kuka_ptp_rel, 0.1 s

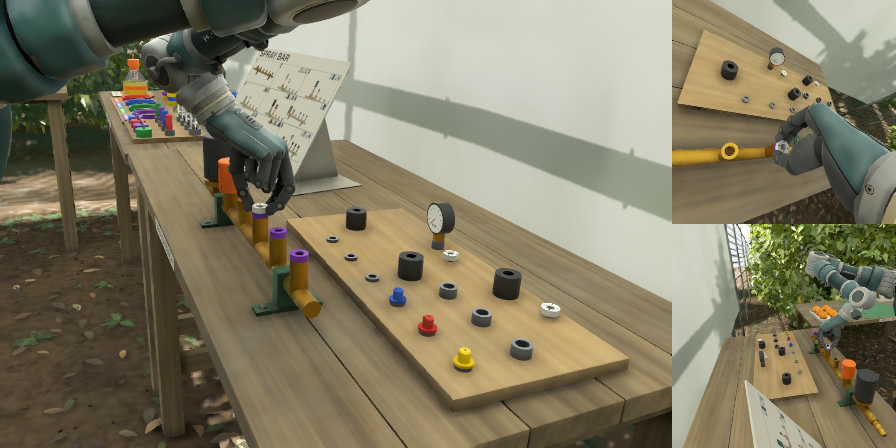R joints 110 30 -112 135 -110 98 -41, 407 -71 103, 0 0 -100, 81 -58 0, 14, tips 15 31 124, 23 58 125, 6 63 125, -10 43 56, -22 42 51. Torso joints 661. Base. Camera 94 -815 369, 48 81 -34, 87 -49 4

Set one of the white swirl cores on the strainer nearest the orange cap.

GRIP(14.6)
SET_thumb({thumb_x -0.5, thumb_y -2.5, thumb_z 0.5})
SET_index({index_x 0.2, index_y 1.2, index_z 0.0})
SET_middle({middle_x -0.2, middle_y 2.0, middle_z 0.5})
SET_ring({ring_x 0.2, ring_y -1.1, ring_z 0.4})
